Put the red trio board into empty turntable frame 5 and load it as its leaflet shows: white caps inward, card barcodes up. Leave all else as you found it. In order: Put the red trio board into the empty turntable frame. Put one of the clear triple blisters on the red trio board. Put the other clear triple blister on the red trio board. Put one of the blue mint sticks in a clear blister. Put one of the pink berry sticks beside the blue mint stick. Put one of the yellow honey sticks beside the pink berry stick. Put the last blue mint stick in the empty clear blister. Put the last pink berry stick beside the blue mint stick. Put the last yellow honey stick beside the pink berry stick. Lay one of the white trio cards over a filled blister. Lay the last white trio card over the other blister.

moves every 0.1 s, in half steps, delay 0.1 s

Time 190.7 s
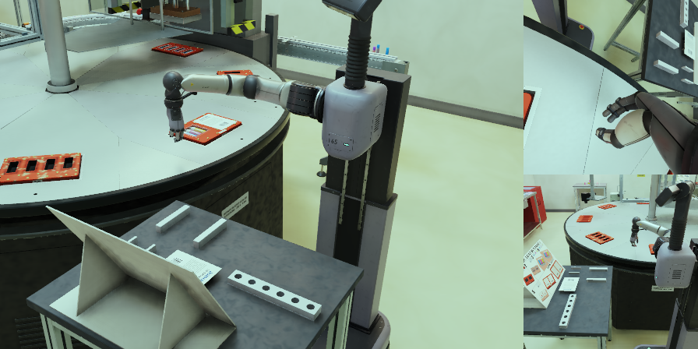C528 R425698684472584546536554424019t512524604i520555606m505555605r492534555e491658712

R494508351505434504500
R498508352502434504500
R504508354502436504500
R510508353502436504500
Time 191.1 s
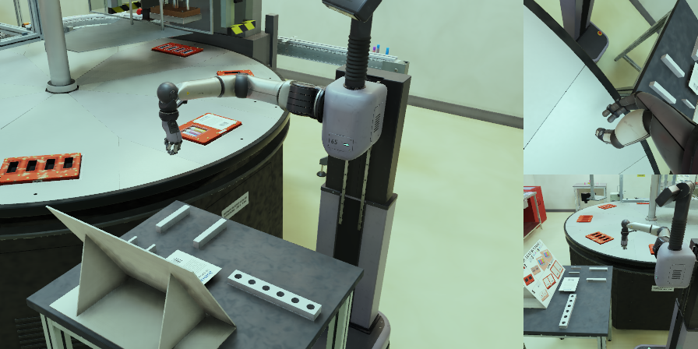C528 R423699660456583535560556443019t512523604i520555606m505555605r492534555e482655704

R516508355502436504500
R520510356502434507500
R526510358502434507500
R532512357501434506500
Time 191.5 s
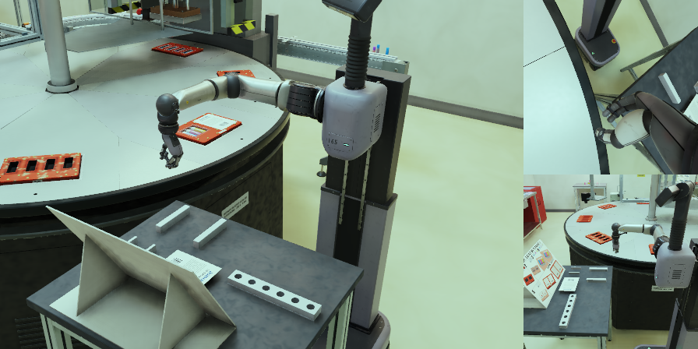C528 R425701637444581519574559468019t512523604i520555606m505555605r492534555e474651693

R538512359501434506500
R543512358501434506500
R549512360501434506500
R555512359501434506500
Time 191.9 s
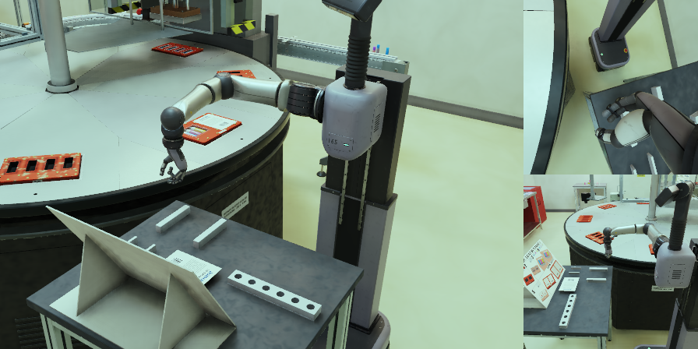C528 R431703614438579498579561496019t512523604i520555606m505555605r492534555e468648680

R559512360501434506500
R564512361500436507500
R570514363498436506500e490498400
R574514363498436506500e496498398
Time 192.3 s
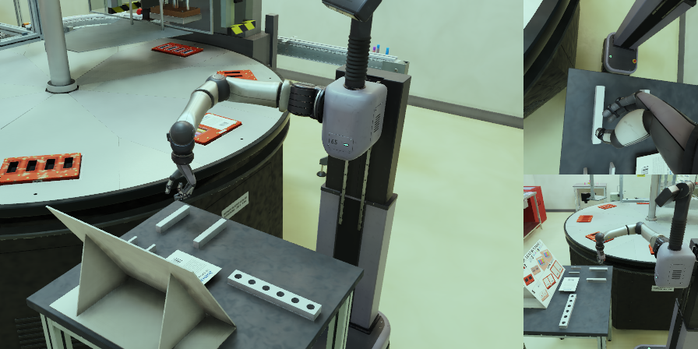C528 R440705591440577477573564523019t512523604i520555606m505555605r492534555e466645664

R581514364498434506500e502502397
R585514366498434506500
R587514370498436506500
R582514379498442506500
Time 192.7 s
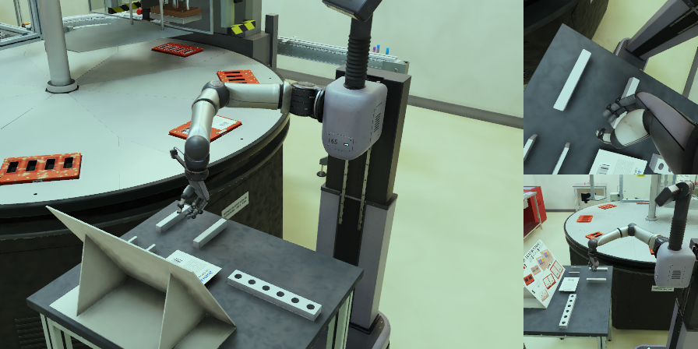C528 R453708569450575457559566547019t512523604i520555606m505555605r492534555e466645647

R576512392498448503500
R565510409498456503500
R553506425498464503500
R541504445498472503500
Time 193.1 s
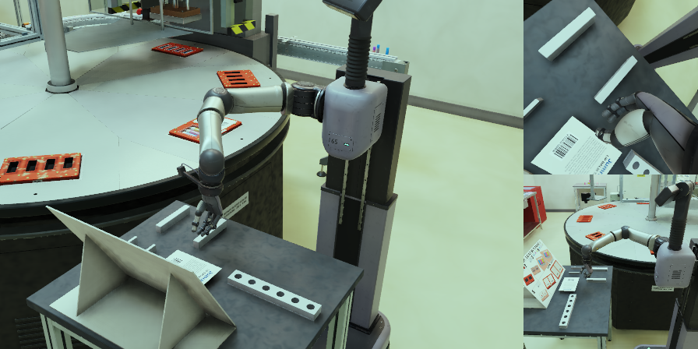C528 R464710553461574445543568559019t512523604i520555606m505555605r492534555e470646633

R529502461499480502500
R520502477
hold
hold
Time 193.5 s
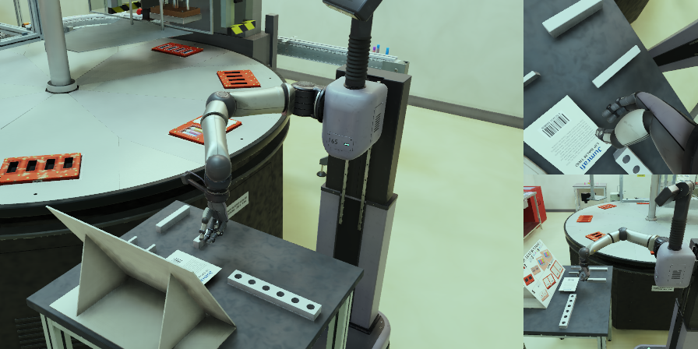C528 R468710548466573441538568563019t512523604i520555606m505555605r492534555e472646629

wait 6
R502496504
hold
hold
R503498502
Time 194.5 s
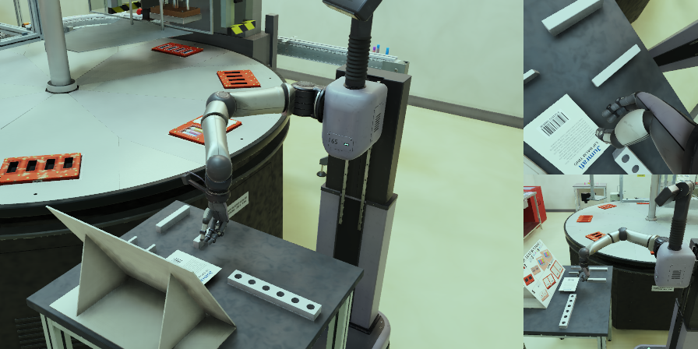C528 R468710548466573441538568563019t512523604i520555606m505555605r492534555e472646629

hold
hold
R496512495502500501500
R491528488506498499500
R486550479507498498500
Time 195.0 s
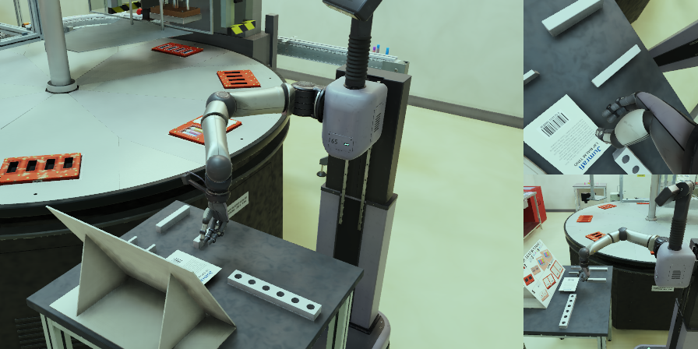C528 R467712548466574442538568563019t512523604i520555606m505555605r492534555e472647628

R484560475508498496500
R484558475
R487544478
R488526479502500501500
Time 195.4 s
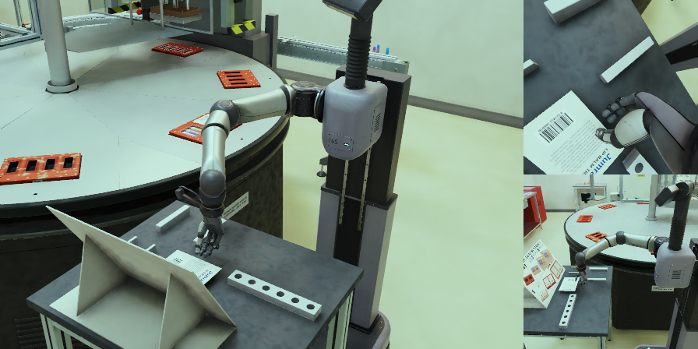C528 R464721544468576444538565566019t512523604i520555606m505555605r492534555e476652622

R490512480
R494502485
hold
hold
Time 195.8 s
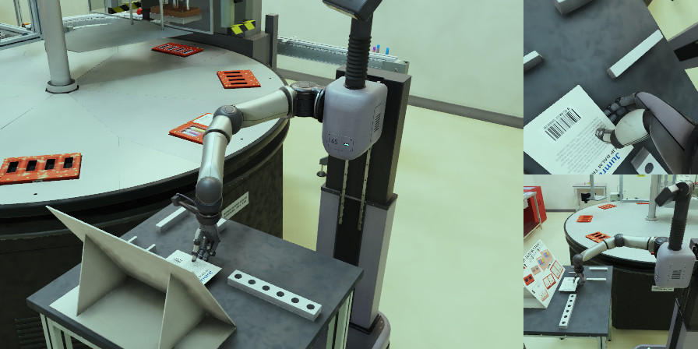C528 R463723541467576444538565566019t512523604i520555606m505555605r492534555e478653619

R503498500
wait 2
Rt500503500i500495499m500496500
Rt500504500i500494499
Ri500495500m500496500
Rt500503500i500496500m500495500
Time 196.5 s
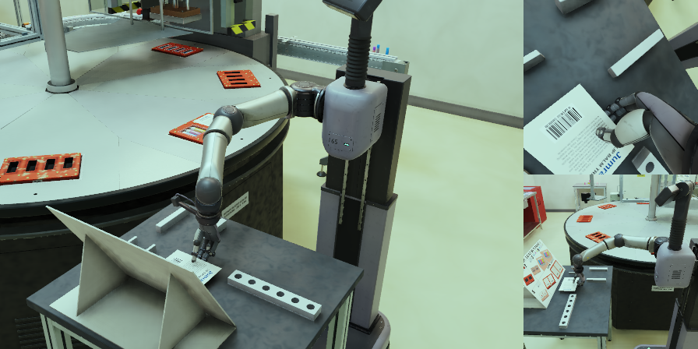C528 R463723541467576444538565566013t513526604i520551605m505552605r492534555e478654619

Rt500503500i500496500
Rt500503500i500495500m500495500
Rt500503500i500496500m500495500
Rt500504500i500496500m500495500
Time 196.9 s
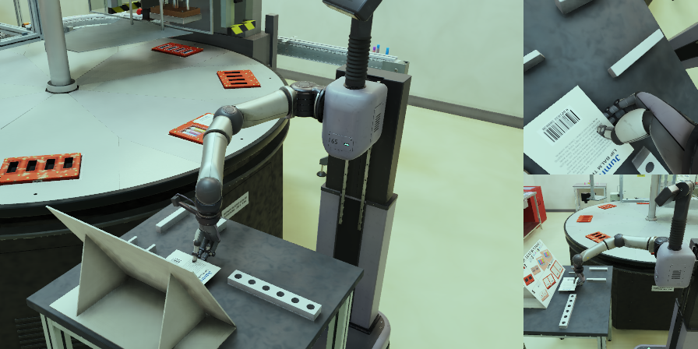C528 R463723541467576444538565566005t513529604i520547606m505547605r492534555e478654619

Rt500501500i500499500m501500500
Rt501505499i499497499m500499499r500500499
Rt501507497i499497498m500499498r500500497
Rt501508497i499495498m500496498
Rt501507498
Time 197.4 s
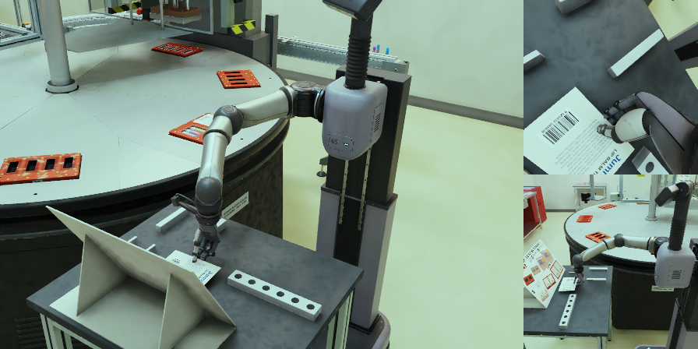C528 R463722541467576444538565566002t513530604i520545605m505545605r492534554e478654619

Rr500500498
Rr500500498
Ri499496499m499498499r500500498
hold
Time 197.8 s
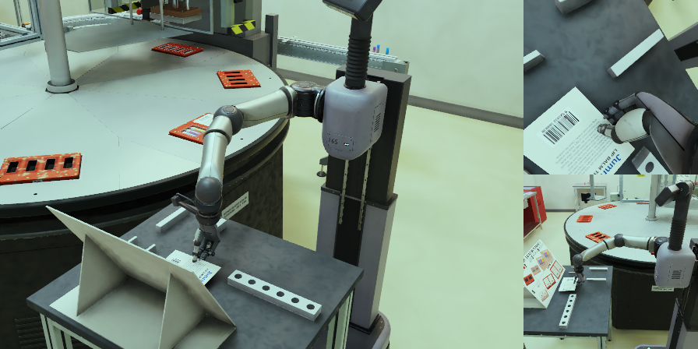C528 R463722541467576444538565566002t513530604i520545605m505544605r492534551e478653619

R502496501r500501498
R502490501495500504500
R502478501487500508500
R503466502478500513500
R506452509470500517500
